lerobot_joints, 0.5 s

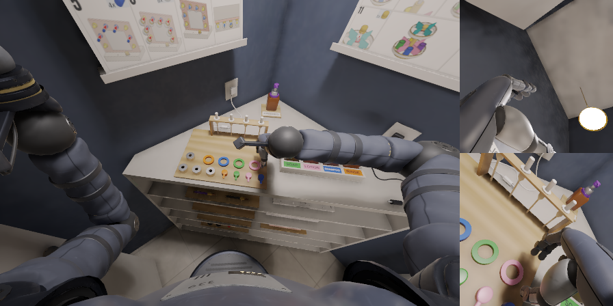R joints 71 45 -81 131 -141 94 -94, 462 -132 939, 0 0 -100, 100 -8 0, 50, tips 15 14 124, 24 79 126, 7 80 125, -10 40 66, -21 39 59. L joints 30 13 8 141 -24 1 105, 344 219 1435, 33 -63 70, 20 -68 -71, 96, tips 15 12 123, 21 -106 124, 4 -106 125, -13 -107 122, -28 -104 102. Torso joints 689. Camera 126 -3 1394, 62 -3 -78, -4 -100 0
{"right_j1.pos": 70.8, "right_j2.pos": 44.8, "right_j3.pos": -81.1, "right_j4.pos": 130.6, "right_j5.pos": -140.7, "right_j6.pos": 93.5, "right_j7.pos": -94.1, "right_grip.pos": 52, "right_thumb_x.pos": 15.3, "right_thumb_y.pos": 14.2, "right_thumb_z.pos": 124.4, "right_index_x.pos": 24.1, "right_index_y.pos": 79.2, "right_index_z.pos": 125.5, "right_middle_x.pos": 6.5, "right_middle_y.pos": 79.5, "right_middle_z.pos": 125.0, "right_ring_x.pos": -9.6, "right_ring_y.pos": 40.3, "right_ring_z.pos": 66.1, "right_little_x.pos": -21.1, "right_little_y.pos": 39.5, "right_little_z.pos": 59.4, "left_j1.pos": 30.3, "left_j2.pos": 12.5, "left_j3.pos": 7.5, "left_j4.pos": 140.7, "left_j5.pos": -23.8, "left_j6.pos": 1.1, "left_j7.pos": 105.4, "left_grip.pos": 100, "left_thumb_x.pos": 15.1, "left_thumb_y.pos": 12.0, "left_thumb_z.pos": 123.1, "left_index_x.pos": 21.1, "left_index_y.pos": -105.7, "left_index_z.pos": 124.2, "left_middle_x.pos": 4.0, "left_middle_y.pos": -106.2, "left_middle_z.pos": 125.3, "left_ring_x.pos": -12.5, "left_ring_y.pos": -106.9, "left_ring_z.pos": 121.5, "left_little_x.pos": -28.1, "left_little_y.pos": -104.4, "left_little_z.pos": 102.2, "t1.pos": 688.7}

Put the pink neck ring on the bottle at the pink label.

{"right_j1.pos": 69.0, "right_j2.pos": 40.7, "right_j3.pos": -83.2, "right_j4.pos": 129.0, "right_j5.pos": -143.8, "right_j6.pos": 94.9, "right_j7.pos": -91.2, "right_grip.pos": 53, "right_thumb_x.pos": 15.4, "right_thumb_y.pos": 13.9, "right_thumb_z.pos": 124.4, "right_index_x.pos": 24.0, "right_index_y.pos": 79.4, "right_index_z.pos": 125.6, "right_middle_x.pos": 6.5, "right_middle_y.pos": 79.9, "right_middle_z.pos": 125.0, "right_ring_x.pos": -9.6, "right_ring_y.pos": 40.3, "right_ring_z.pos": 65.5, "right_little_x.pos": -20.9, "right_little_y.pos": 39.5, "right_little_z.pos": 59.5, "left_j1.pos": 30.3, "left_j2.pos": 12.5, "left_j3.pos": 7.6, "left_j4.pos": 140.7, "left_j5.pos": -23.8, "left_j6.pos": 1.2, "left_j7.pos": 105.4, "left_grip.pos": 100, "left_thumb_x.pos": 15.1, "left_thumb_y.pos": 12.0, "left_thumb_z.pos": 123.1, "left_index_x.pos": 21.1, "left_index_y.pos": -105.6, "left_index_z.pos": 124.2, "left_middle_x.pos": 4.0, "left_middle_y.pos": -106.2, "left_middle_z.pos": 125.3, "left_ring_x.pos": -12.5, "left_ring_y.pos": -106.9, "left_ring_z.pos": 121.5, "left_little_x.pos": -28.1, "left_little_y.pos": -104.4, "left_little_z.pos": 102.2, "t1.pos": 688.7}
